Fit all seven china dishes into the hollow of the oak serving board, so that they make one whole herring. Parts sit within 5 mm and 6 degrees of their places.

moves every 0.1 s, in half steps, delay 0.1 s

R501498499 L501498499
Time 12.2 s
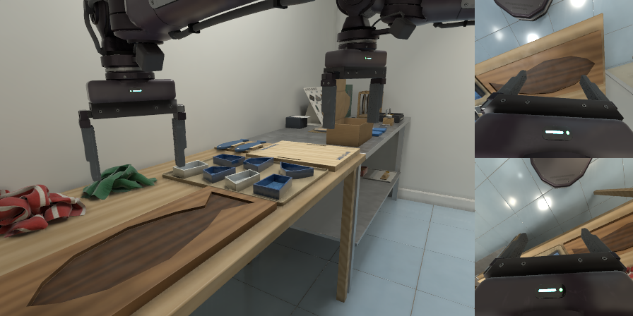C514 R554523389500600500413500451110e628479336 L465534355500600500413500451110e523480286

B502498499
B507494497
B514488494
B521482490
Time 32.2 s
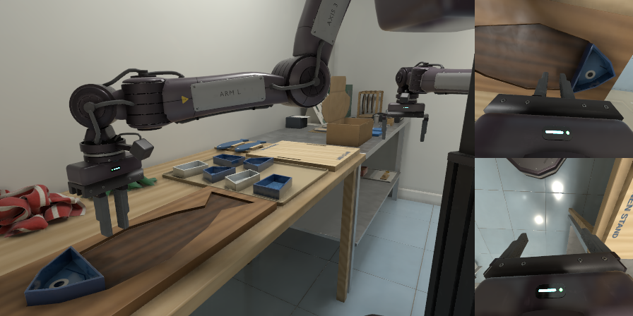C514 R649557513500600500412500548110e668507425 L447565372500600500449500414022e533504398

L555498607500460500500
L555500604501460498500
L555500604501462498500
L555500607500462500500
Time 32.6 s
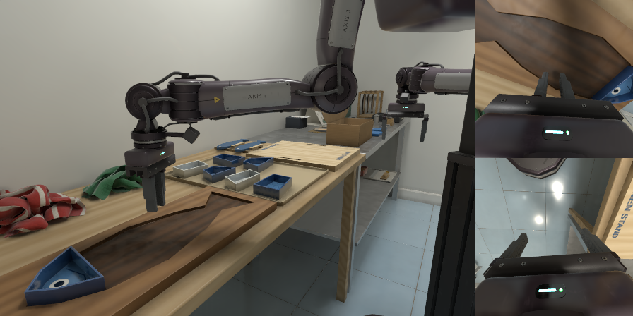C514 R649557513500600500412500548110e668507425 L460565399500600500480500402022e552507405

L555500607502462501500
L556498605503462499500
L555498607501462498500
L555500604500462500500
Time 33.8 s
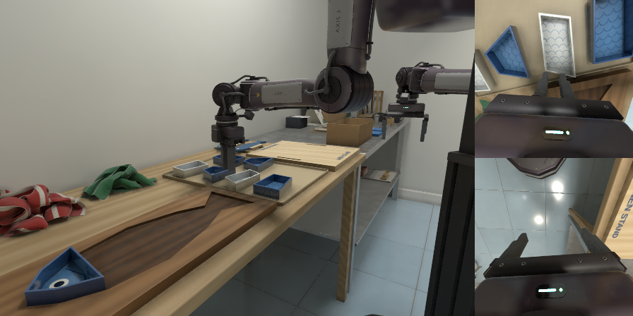C514 R649557513500600500412500548110e668507425 L494566466500600499559499420022e554507404

L518504532500488500500
L508502514
hold
hold
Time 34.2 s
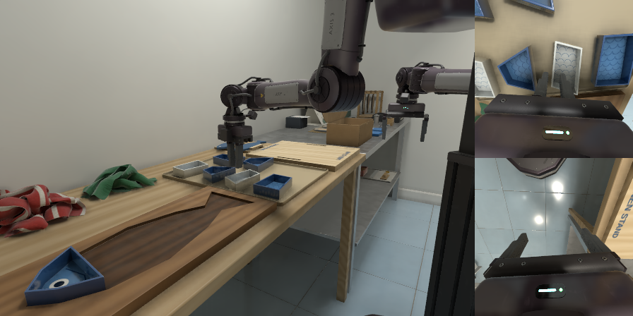C514 R649557513500600500412500548110e668507425 L498567475500600499567500426022e552507408

hold
L501498498
L501500498
L500510500
L500522500502498501500
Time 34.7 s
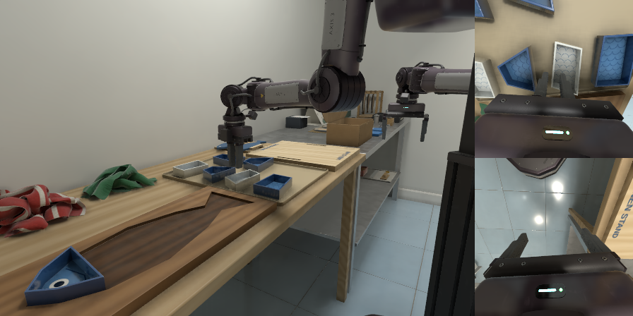C514 R649557513500600500412500548110e668507425 L498568475500600500567500426022e553507409

L500532500
L500536500
L500530500500500500500
L501520498
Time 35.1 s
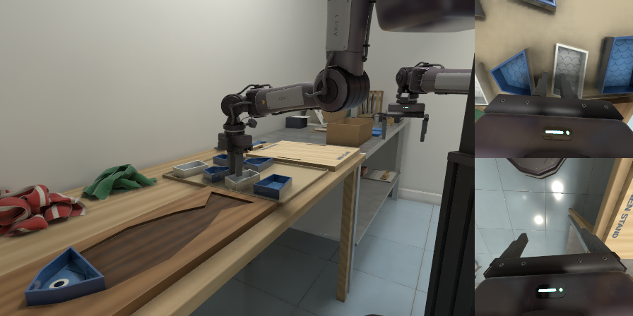C514 R649557513500600500412500548110e668507425 L498575475500600500568500427022e557507412

L499508497
L502502497
hold
L501498498500500500478
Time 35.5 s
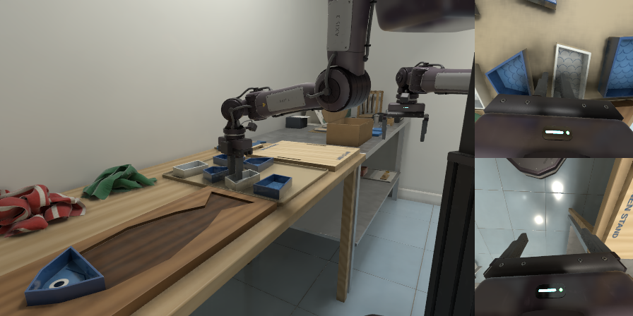C514 R649557513500600500412500548110e668507425 L498577475500600500568500427022e558507414

hold
hold
hold
hold
hold
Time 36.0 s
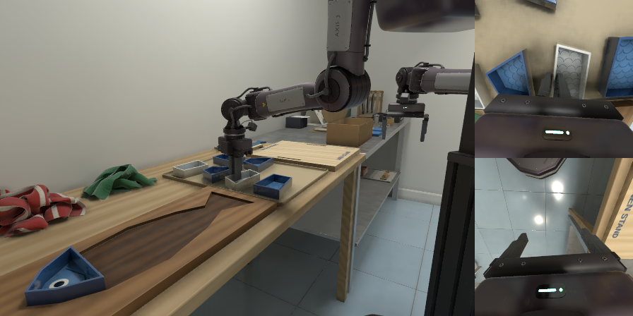C514 R649557513500600500412500548110e668507425 L498577475500600500568500427004e558507414

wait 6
L499500497
hold
hold
L498482499
L499462497
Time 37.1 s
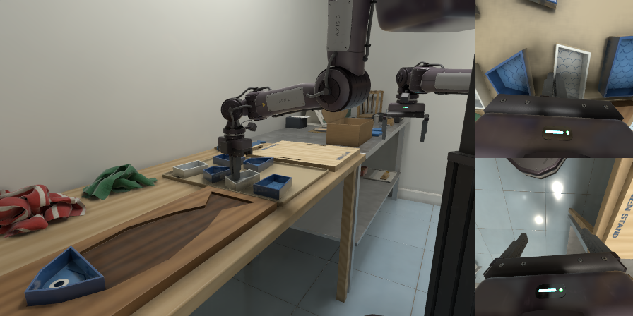C514 R649557513500600500412500548110e668507425 L498576475500600500568500427003e557507413

L496446491
L495440481
L485458459501496498500
L476480435501494498500
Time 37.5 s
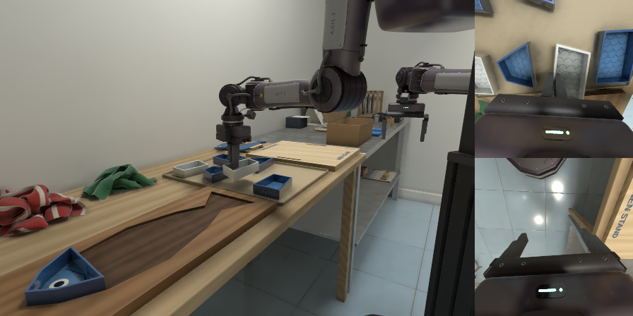C514 R649557513500600500412500548110e668507425 L496565470500600501569501427003e553507406

L467494411498494499500
L459498392497492501500
L455498383500492500500
L456498381500492500500
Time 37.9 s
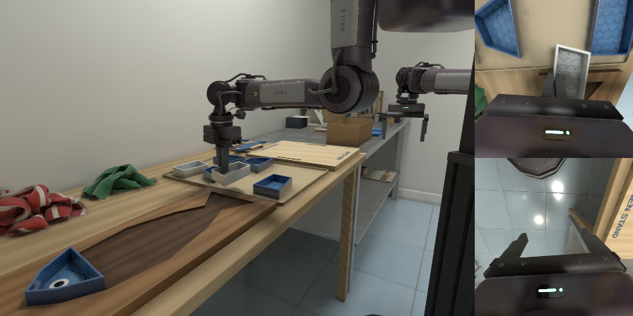C514 R649557513500600500412500548110e668507425 L488564451500600500572500431003e556507401

L455498383500492500500
L454498382499492502500
L455498383497492501500
L455500383498492499500
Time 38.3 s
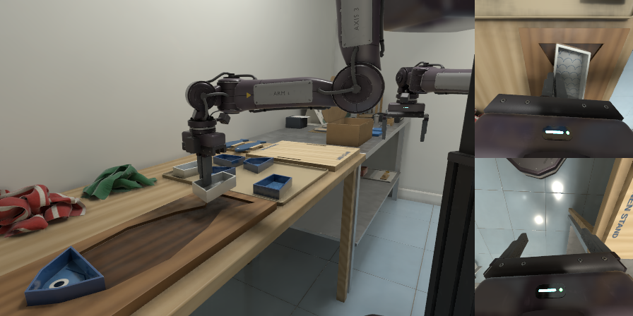C514 R649557513500600500412500548110e668507425 L478564425500600501576500435003e562507401

L454500382500492500500
L456498386500490500500
L462498396499492502500
L467500411499494502500
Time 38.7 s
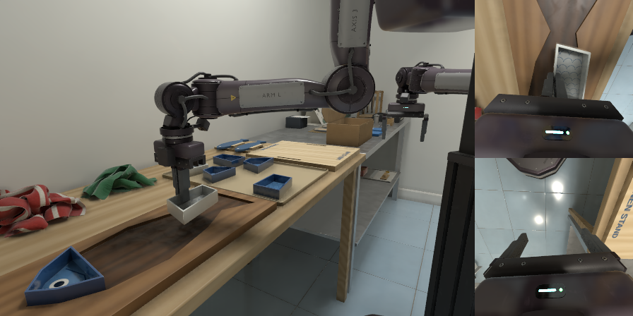C514 R648557513500600500412500548110e668507425 L467565398500600501580500441003e554507405

L477500437
L486500461498496499500
L494498483
hold
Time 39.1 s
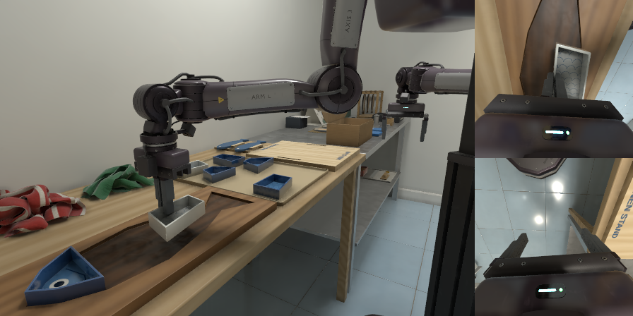C514 R648557513500600500412500548110e668507425 L463565388501600500582500443003e549507404

hold
L503498499
hold
L503498499
L504498500
hold
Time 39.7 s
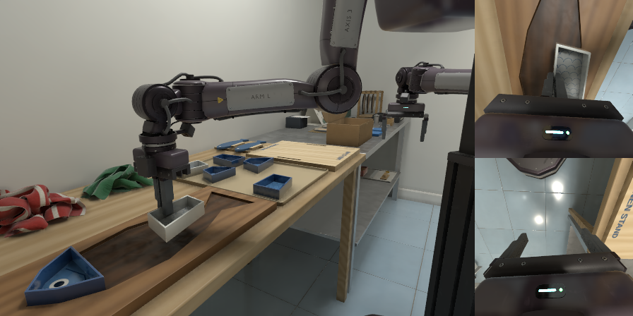C514 R648557513500600500412500548110e668507425 L463565388501600500582500443003e550507404

hold
hold
hold
L503502499499500502500
L504504500
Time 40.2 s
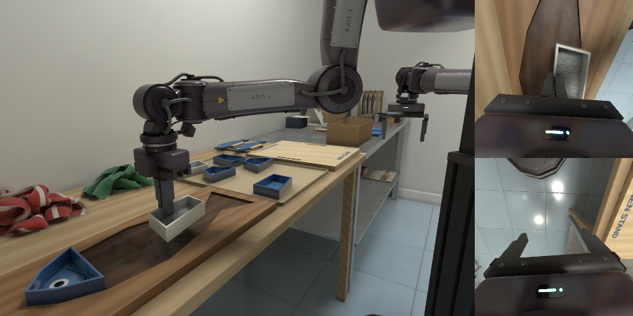C514 R648557513500600500412500548110e668507425 L464566388500600500582500443003e550507404

L504506500
L503508499
L501510498
L501508498
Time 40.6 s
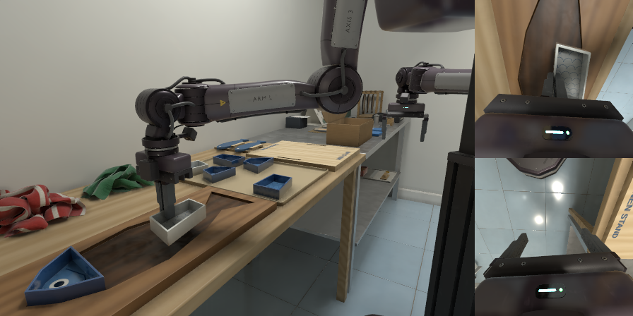C514 R649557513500600500412500548110e668507425 L464568389500600500582500443003e550507405

L501508498
L503508499
L503508499
L503508499
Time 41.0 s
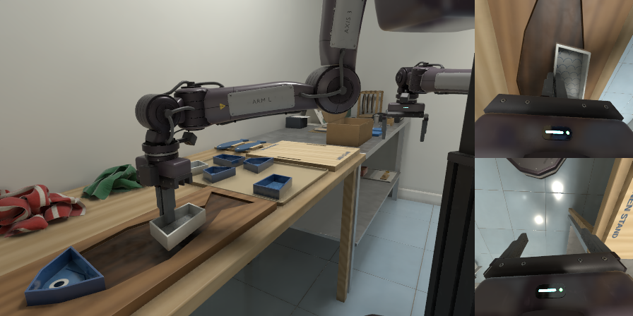C514 R649557513500600500412500548110e668507425 L464571389500600500582500443003e550507407

L503508499
L501508498
L501508498
L501508498
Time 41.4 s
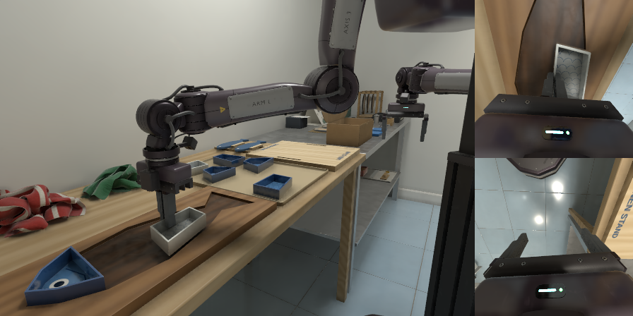C514 R649557513500600500412500548110e668507425 L464573389500600500582500443003e549507408

L503510499
L503506499
hold
hold
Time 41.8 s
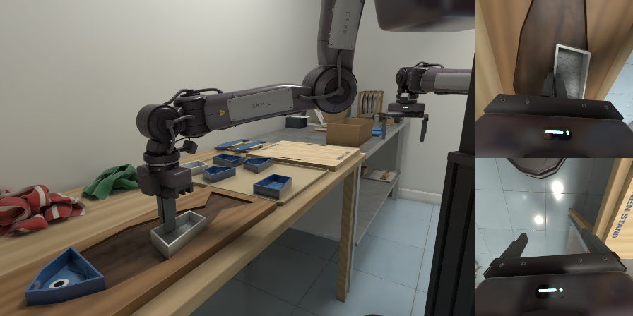C514 R649557513500600500412500548110e668507425 L464575389500600500582500443003e549507409

L501500498502500501519
hold
hold
hold
L503498499
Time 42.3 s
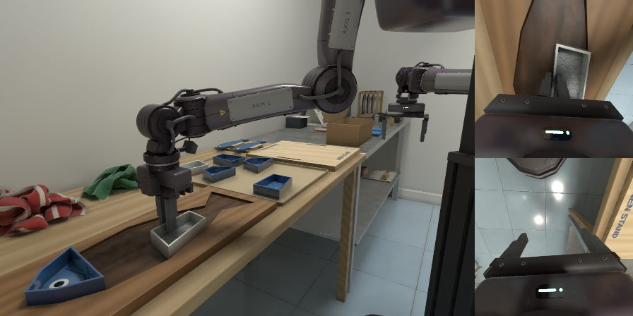C514 R649557513500600500412500548110e668507425 L464575389500600500582500443022e549507409

hold
L503498499
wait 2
L501480498
L503462502
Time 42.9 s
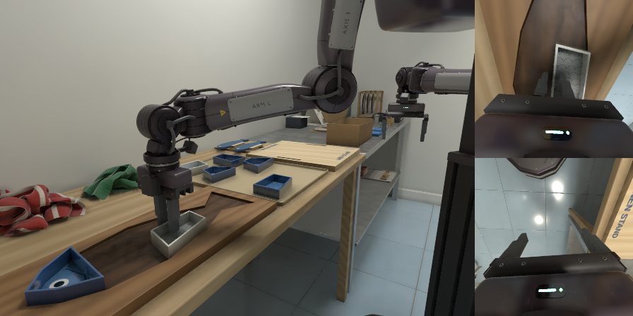C514 R649557513500600500412500548110e668507425 L464575389500600501582501443022e549507409

L507454516
L512458535498502499500
L518472564
L527490588
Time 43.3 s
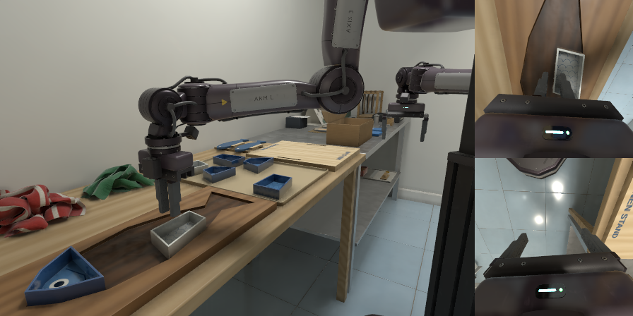C514 R649557513500600500412500548110e668507425 L465565394500600499582500442022e553507404

L531500604
L532500614500502500500
L536498616
L536498616
